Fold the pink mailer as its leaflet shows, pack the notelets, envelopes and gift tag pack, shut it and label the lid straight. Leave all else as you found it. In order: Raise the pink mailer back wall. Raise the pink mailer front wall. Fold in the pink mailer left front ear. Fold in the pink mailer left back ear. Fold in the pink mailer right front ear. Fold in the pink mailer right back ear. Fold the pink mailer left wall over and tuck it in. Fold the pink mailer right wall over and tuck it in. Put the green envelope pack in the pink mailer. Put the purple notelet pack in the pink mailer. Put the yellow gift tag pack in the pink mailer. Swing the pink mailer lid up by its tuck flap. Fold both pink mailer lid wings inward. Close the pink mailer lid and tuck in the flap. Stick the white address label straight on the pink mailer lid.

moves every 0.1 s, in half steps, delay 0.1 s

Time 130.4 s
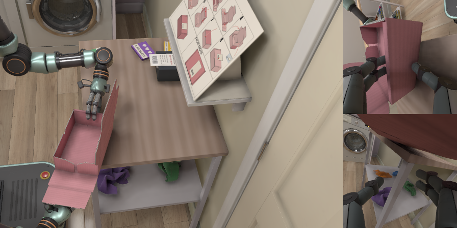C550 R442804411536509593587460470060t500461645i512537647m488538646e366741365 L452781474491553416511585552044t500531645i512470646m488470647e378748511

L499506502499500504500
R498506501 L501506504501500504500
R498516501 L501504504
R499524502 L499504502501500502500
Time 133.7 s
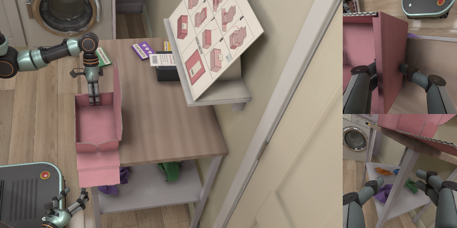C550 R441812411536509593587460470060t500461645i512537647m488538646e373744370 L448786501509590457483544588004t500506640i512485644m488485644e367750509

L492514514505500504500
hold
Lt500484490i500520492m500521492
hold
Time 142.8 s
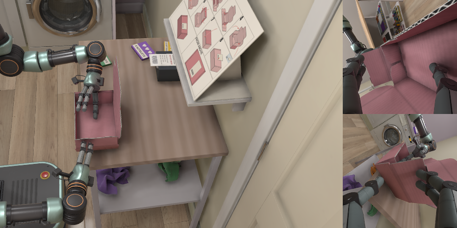C550 R450770427493526596526407527060t500461645i512538646m488538646e379737357 L448774475497550414525584548123t500566649i512426647m488426646e372750512

R533488564475472459500 Lt500530484
R525494564467480471500 Lt500532483
R514504563460490482500 Lt500533482
R505518554452498487500i500501501 Lt500534481
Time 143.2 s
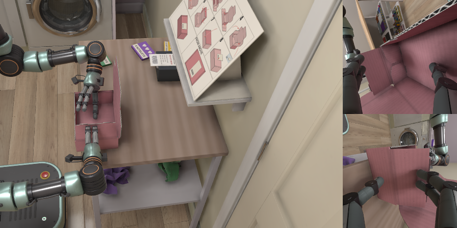C550 R456768440484545588493411545061t500461645i512539646m488538646e388744371 L448774475497550414525584548123t500566649i512426647m488426646e372750511

R499530544445500490500i500500501 Lt500535480
R500544529446502492500i500499500 Lt500535479
R501552517454502492500t500504500i500496499m500496500 Lt500536478
R503548505466502496500t500505500i500495499 Lt500536478
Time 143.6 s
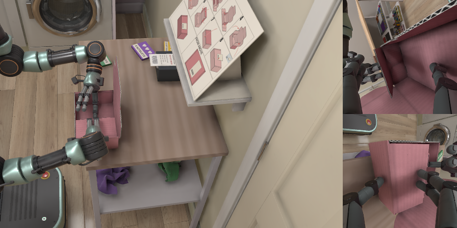C550 R456774448488574566486433573062t500461645i512540647m488539646e389750392 L448773475497550414525584548124t500568648i512426647m488426646e372750511

R505536497478500497500t500505500i500501500m500500501 Lt500537478
R506524495486500498500t500505500i500501500m500501500
R504516499488500498500t500505500
R502512501488500498500t500505500
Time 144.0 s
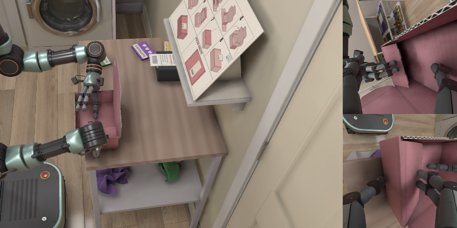C550 R456782448491585552484447583056t500466645i512539646m488538647e387751402 L448773475497549413525584547126t500569647i512426647m488426646e372750511

R503512503490500499500t500505500
R503512503490500499500t500505500 Lt500536478
R502512501490500499500t500505500
R502510499490500499500t500505500
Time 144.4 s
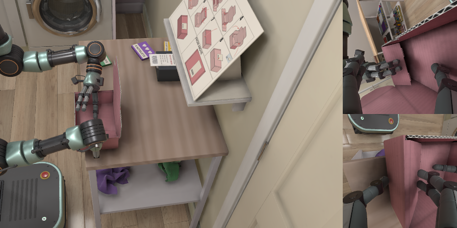C550 R457784447492588546484453587051t500472645i512540646m488539646e386752406 L447773475497549413525584547126t500570647i512426647m488426646e372750511

R502512499488500498500t500505500
R502510499490500499500t500505500
R502510499490502499500t500505500
R503510497t500505500
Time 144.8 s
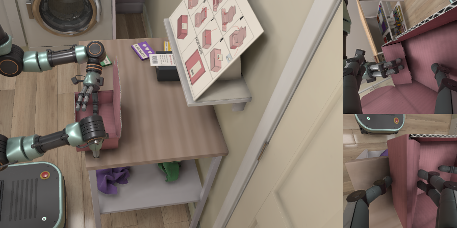C550 R457785447493591540483459590045t500478645i512540646m488539646e386751410 L447773475497549413525585547126t500570647i512426647m488426646e372750511

R502510499496500501500t500505500m500500501
Rt500505500
Rt500505500
Rt500505498i500494500m500494499
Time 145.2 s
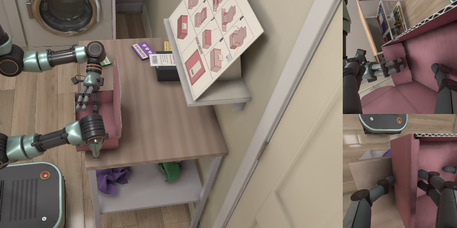C550 R457786446493593537484462591040t500483646i512540646m488541647e385751411 L447773475497549413525585547126t500570647i512426647m488426646e372750511

Rt500516492i500484498m500483497
R504502501508500502500t500526485i500475495m500474494
R504498499518500503500t500527484i500476495m500476495
R502492499526500504500t500528484i500480495m500481495
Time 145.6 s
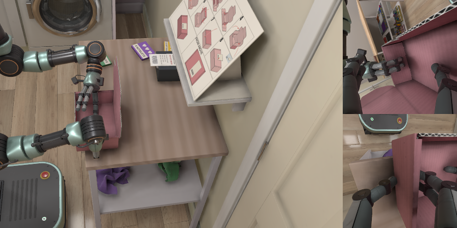C550 R457787445493592538484461591024t500489643i512530645m488530645e386751409 L448773475497550413525584547126t500570647i512426647m488426646e372750511

R501488498528500504500t500527485m500483496
R501488498520500504500t500527485m500483495 Lt500535479
R501488502510500501500t500527485i500484496m500484496
Rt500526485i500485496m500485496
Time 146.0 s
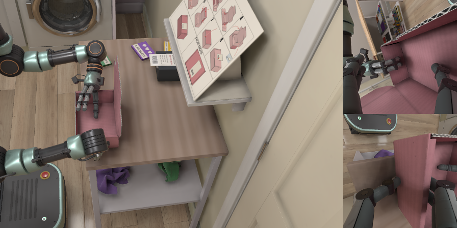C550 R457787445490585552485447584010t500495642i512522644m488522644e387751399 L448773475497551414525584548126t500570647i512426647m488426646e372750511

Rt500525486i500486496
R500490506500498500500t500526485i500485495m500485495
R500494508490498497500
R499498510479500494500t500520488i500488496m500488496
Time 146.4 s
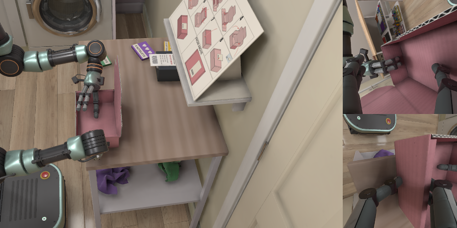C550 R457787444490585552485448584006t500497643i512520645m488520645e387751399 L448773475497551414525584549126t500571647i512426647m488426646e372750511

R498502512476500495500t500506497i500496499m500496499
R499506510482500497500t500499500i500499500m500499500
R500508508490500499500t500511494i500490498m500490498
R498510506t500522486i500482494m500482494
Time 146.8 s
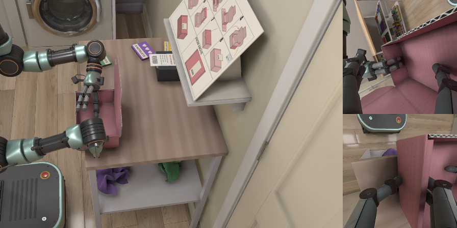C550 R457787445494592539484461591007t500497644i512521645m488520645e386751408 L448773475497551414526583549126t500572646i512426647m488426646e372750511

R501510504t500525483i500479492m500479492
hold
Rt500523485 Lt500532480
hold
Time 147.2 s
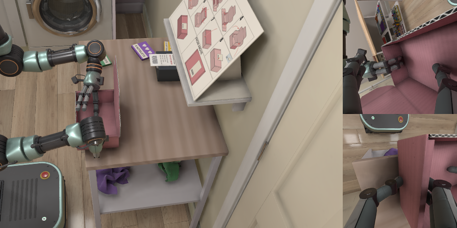C550 R457787444494593537483463591004t500499642i512519645m488519645e385751410 L448773475497551414526583549126t500572646i512426647m488426646e372750511

hold
L499490510501500504500
L500454515505500506500t500531481
R499508504 L504420516501498502500t500524484
R501506502 L505404510497494503500t500491506i500504500m500505500
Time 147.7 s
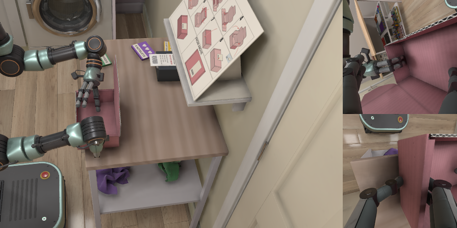C550 R458787445494593537483462591003t500499642i512520645m488520645e385752410 L448767477497553415524583551126t500599630i512426647m488426646e373750511

R518494503 L500428506497478518500t500467516i500512500m500513500
R539484508499498502500 L496466505496462534500t500465515i500512500m500512500
R559484514 L494490513497452543500t500474508i500511500m500512500
R566492518500498500500 L496498526500448542500t500487503i500511500m500510500
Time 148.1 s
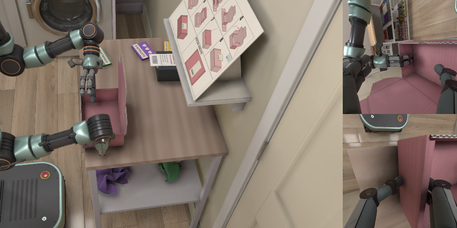C550 R464785446493593537483463591004t500499642i512520645m488520645e390751411 L449755479505551414500586551114t500570644i512438647m488438647e373750512

R570496519501498498500 L494500534502446542500t500493501i500504500m500505500
R568498518501498498500 L493500538501446544500t500496500i500504500m500505500
R562500517 L494500542503446545500t500496500i500503500
R552504514 L492500546503448545500t500494500
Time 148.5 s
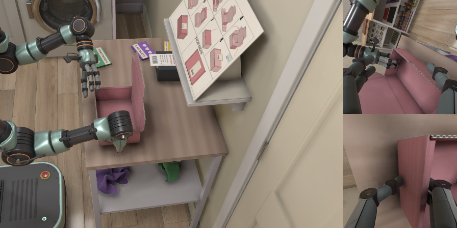C550 R478785450492593536482463591004t500499642i512520645m488520645e404747413 L448755486520557420455578544098t500560646i512445647m488446647e365751516

R537512509501498498500 L490500555503446545500t500499500i500504500m500504500
R522518504 L489500564501446544500t500487501i500513500m500512500
R506512502t500522486i500479491m500478491 L486500575502446542500t500498500i500501500m500501500
L482502588502448542500t500488500i500507500m500506500
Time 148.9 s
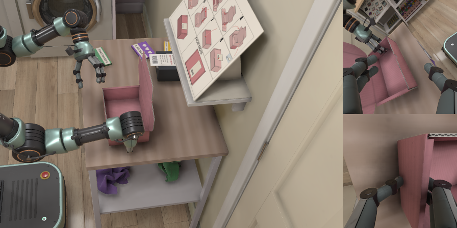C550 R485787452492593537480463591003t500499642i512520645m488520645e412743415 L447755498529566431420557521082t500552647i512453647m488453647e360752526

L481506603501452540500t500503499i500494500m500494500
L480506613499456537500m500495500
L476512616499462531500
L473516611499470525500
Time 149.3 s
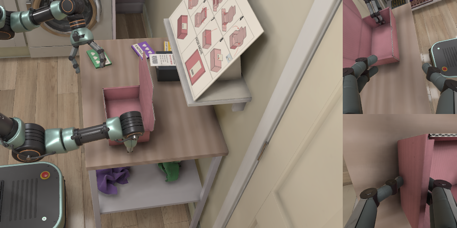C550 R485787452493593537480463591003t500499642i512520645m488520645e413743415 L443757521531575442406532491086t500552646i512449647m488449647e352744555

L472524613500476521500
Rt500519488i500480492m500480492 L471530617501480519500
R496508499t500509495i500491497m500491497 L468536620500482515500
R496510499t500499500i500500501m500500501 L469536618500484513500
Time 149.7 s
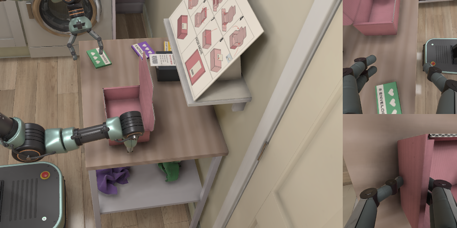C550 R485787452493593537480463591004t500499642i512520645m488520645e413743415 L437762545529579447405517474088t500554646i512448647m488448647e342721582

R496508499t500498500i500501500m500501500 L469536618503486511500
R496506499t500497500i500502500m500502500 L469538618503488511500
R496504499t500496500i500503499m500503499 L467538617503490509500
Rt500483502i500508500m500508500 L468538614504492507500
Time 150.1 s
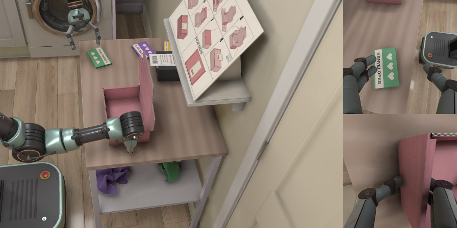C550 R485788452493593537480463591008t500497642i512523646m488523646e413743415 L431771570527582450407510465088t500554646i512448647m488448647e339700594

Rt500477503 L474524578503496505500
Rt500482503i500504501m500504501 L485510535
Rt500486503i500499501m500499501
Rt500488503i500496500m500496500
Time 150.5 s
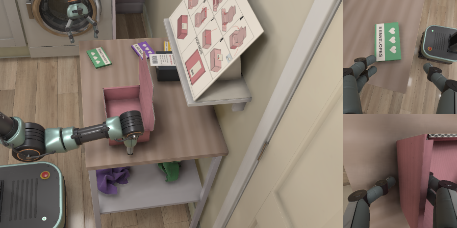C550 R485787453493593537480463591030t500483643i512529646m488529646e412743415 L426776584526583451407507463088t500554646i512448647m488448647e339698595

Rt500487503i500494500m500494500
Rt500486504
Rt500486504
Rt500485504 L495496494
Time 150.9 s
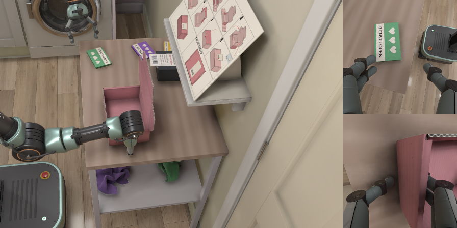C550 R485787453493593537480463591026t500480643i512524646m488524646e412743415 L426775584526584452407507463088t500554646i512448647m488448647e339698595

Rt500485504 L494494492
Rt500484504
Rt500483504
Rt500483504
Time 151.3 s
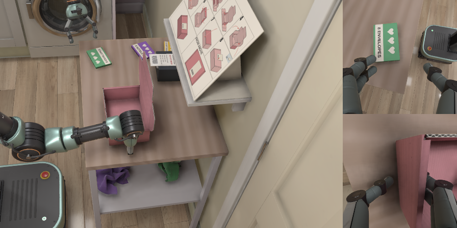C550 R485787453493593537480463591027t500479644i512523646m488523646e413743415 L426775583526584452407507463088t500554646i512448647m488448647e339696596

Rt500482504
R499502496t500481503i500501500m500501500
R502486507501500502500t500480503
R504464514504500501500t500482503
R503438511506500502500
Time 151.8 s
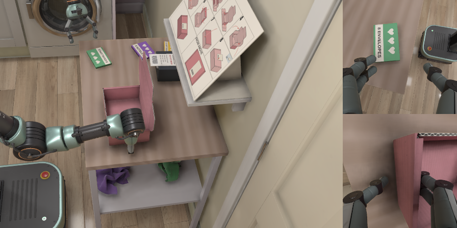C550 R486785454492593537481462591041t500465647i512524646m488524646e413743416 L426775583526584452407507463088t500554646i512448647m488448647e339696595

R499424502508498502500t500506499
R499430489512498502500t500513498
R502450480514500502500t500514498
R505476470510500503500
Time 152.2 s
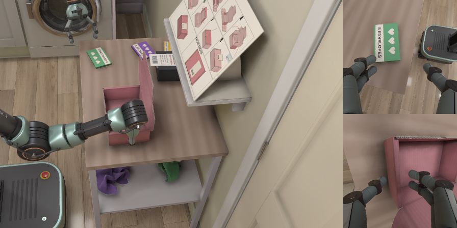C550 R486771454491590543480456588038t500469647i512524646m488524646e416741415 L426775584526584452407507463088t500554646i512448647m488448647e339696596

R505494470
R503500482502500501500
hold
hold
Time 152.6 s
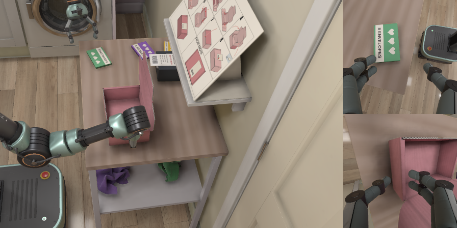C550 R487769450490588546481453586033t500474646i512524646m488524646e418741409 L426775583526584452407507463088t500554646i512448647m488448647e339696596

R496500499
hold
hold
R497500495 L496496499
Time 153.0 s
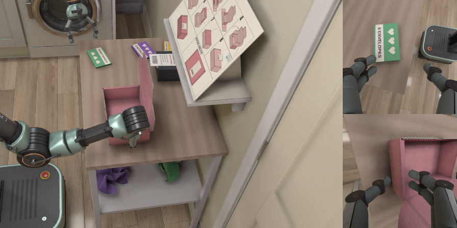C550 R487769450490588546481453586033t500474646i512524646m488524646e418741409 L426775583526584452407507463088t500554646i512448647m488448647e339696596

hold
L496496499
hold
hold
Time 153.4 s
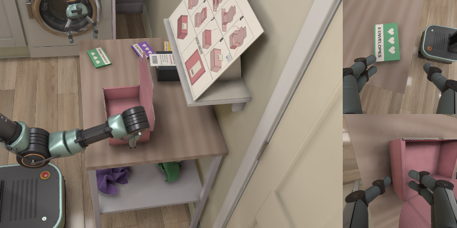C550 R487770450490588546481453586033t500474646i512524646m488524646e418741409 L426775584526584452407507463088t500554646i512448647m488448647e339695596

R497508495
R498520491500502500500
R498526493
R499526496
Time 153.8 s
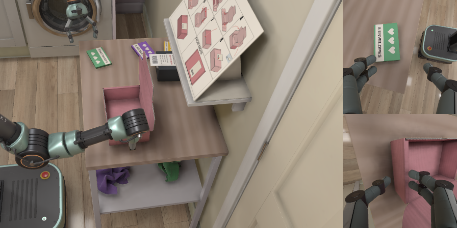C550 R487772449490588546482453586033t500474646i512524646m488524646e417741408 L426775584526584452407507463088t500554646i512448647m488448647e339695596

R499526498
R499526498
R499526498
R499518498i500497501m500497501
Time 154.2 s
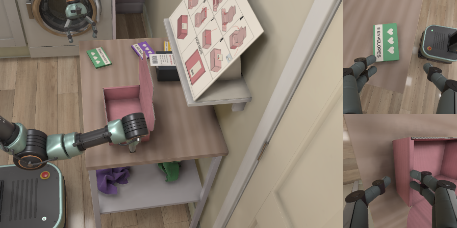C550 R487775449491588547481452586036t500474646i512527646m488527646e417742407 L425775584526584452407508463088t500554646i512448647m488448647e339695596

R497486497i500496501m500496501
R495456496496504505500i500495501m500495501
R487446494503520524500m500496500
R478456489511536545500i500499500m500499500
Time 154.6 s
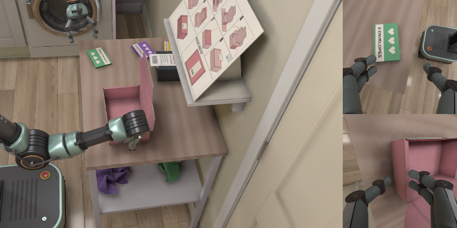C550 R487770449489588547485452586032t500474646i512524647m488524647e418741407 L426775584526584452407507463088t500554646i512448647m488448647e339695596

R473468486516546559500i500501500m500501500
R473474486518548560500
R471476487517548562500
R471476487517546562500
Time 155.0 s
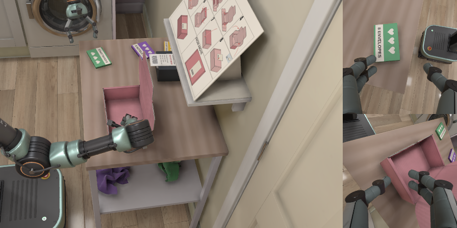C550 R481763447474574562534447577033t500474646i512524647m488524647e421740400 L426775584526584452407507463088t500554646i512448647m488448647e339695596

R471476487514546563500
R471476487515548561500
R469476486517548562500
R469476486517548562500
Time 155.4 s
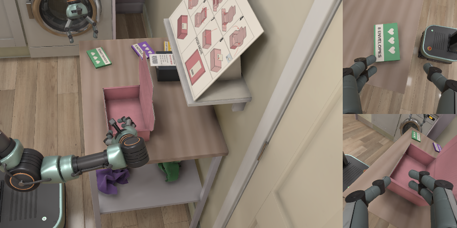C550 R475758445470553579577465553033t500474646i512524647m488524647e416741389 L426775584526584452407507463088t500554646i512448647m488448647e339695596

R467476486517548562500
R466476488516546557500
R478482491512528537500
hold
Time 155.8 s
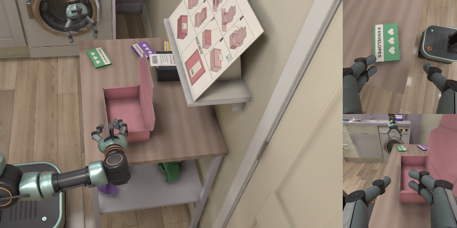C550 R469753443481533593598498521033t500474646i512524647m488524647e404743377 L426775584526584452407507463088t500554646i512448647m488448647e339695596

hold
R502500501500500500500
hold
hold
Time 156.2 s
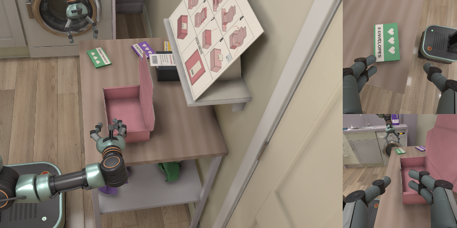C550 R469753443481531593598500519033t500474646i512524647m488524647e402743375 L426775584526584452407507463088t500554646i512448647m488448647e339695596

hold
hold
B503497500
B512488502
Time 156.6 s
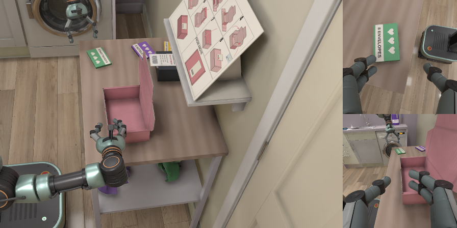C550 R469752443481531593598500520033t500474646i512524647m488524647e402743375 L426775584526584452407507463088t500554646i512448647m488448647e339695596

B524477503
B533469504
R509506490 B534468504
B527474503
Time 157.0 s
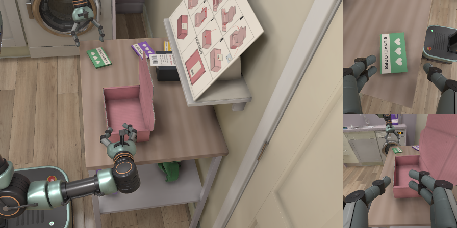C550 R481752437481531593598500520033t500474646i512524647m488524647e412743369 L436775577527584452408508462088t500554646i512448647m488448647e347695589

B516485502
hold
hold
hold
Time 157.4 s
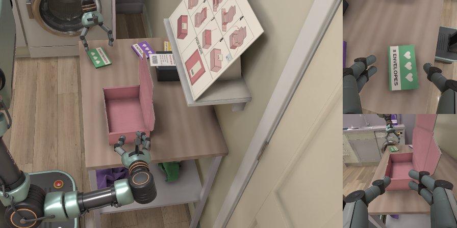C550 R488753432480531593598500521033t500474646i512524647m488524647e422743363 L444775572526584452408507462088t500554646i512448647m488448647e356694584

hold
hold
hold
hold
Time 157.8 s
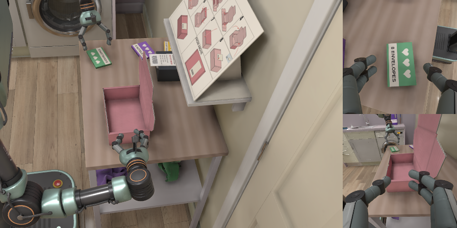C550 R488753433480531593598500521033t500474646i512524647m488524647e422743364 L443775573527584452408507462088t500554646i512448647m488448647e355695584

hold
hold
hold
L502530488489500494500
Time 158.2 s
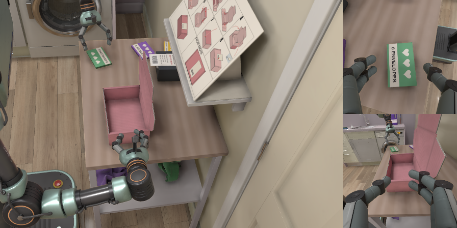C550 R487752433480531593598500521033t500474646i512524647m488524647e422743364 L442775573527584452408507462088t500554646i512448647m488448647e355695584

L505562478481498488500
L503570478482498490500
L499548491
L499526497
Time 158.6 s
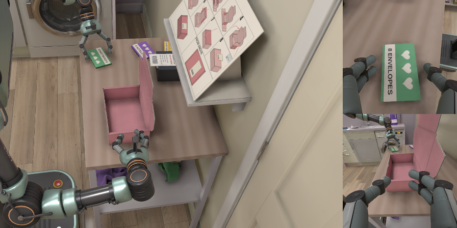C550 R488752433480531593598500521033t500474646i512524647m488524647e422743364 L443786570532576444409508460088t500554646i512448647m488448647e355712576

L499510497
hold
Lt500490500i500506500m500506500
Lt500487500i500511500m500512500
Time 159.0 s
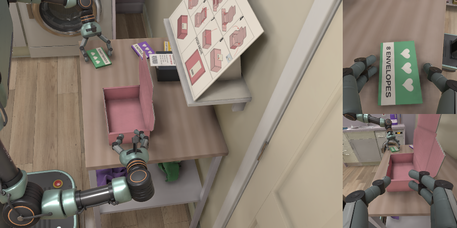C550 R488753433480531593598500521033t500474646i512524647m488524647e422743364 L443788569531577444409507460088t500553645i512448647m488448647e356716574

Li500511500
Lt500499500i500499500m500501500
L497504501501500498500t500498500i500500499m500502500
Lt500494500i500503500m500505500
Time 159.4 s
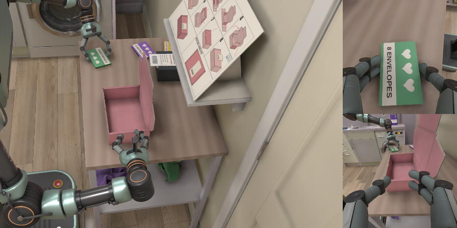C550 R488753433480531593598500521033t500474646i512524647m488524647e422743364 L444788569531577444409508460073t500545645i512456647m488454647e356716574

Lt500492500i500506500m500506500
Lt500490500i500507500m500508500
Lt500490499i500506499m500510499
Li500505499m500511499
